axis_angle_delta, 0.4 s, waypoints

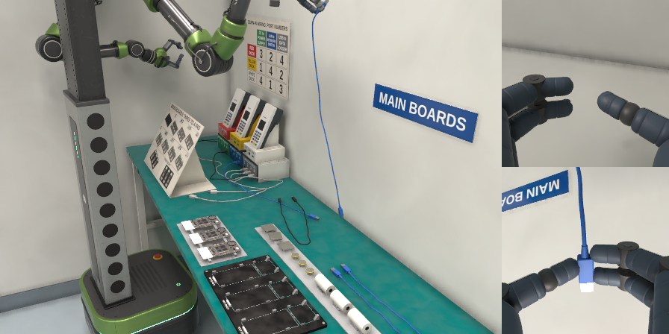R 384 -773 1490, 70 -30 -65, 39 92 -1, 9, tips 0 -13 129, 12 13 131, -12 13 130. L 391 229 1262, 98 3 19, 19 1 -98, 21, tips 0 19 129, 12 -19 130, -12 -18 131. Base. Camera -471 -1793 1557, 48 79 -38, 85 -52 0

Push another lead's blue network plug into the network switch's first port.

right position: -0.7 1.7 0.7; rotation: -0.10 -0.36 0.93 5.4; gripper: 0.0; thumb: 0.0 0.4 -0.2; index: 0.0 -0.6 -0.3; middle: 0.0 -0.3 -0.2
left position: 0.0 0.0 0.0; rotation: -0.73 0.59 0.34 0.4; gripper: 2.1; thumb: 0.0 0.0 -0.1; index: 0.0 0.0 0.0; middle: 0.0 -0.1 0.0
base: 0.0 0.0 0.0
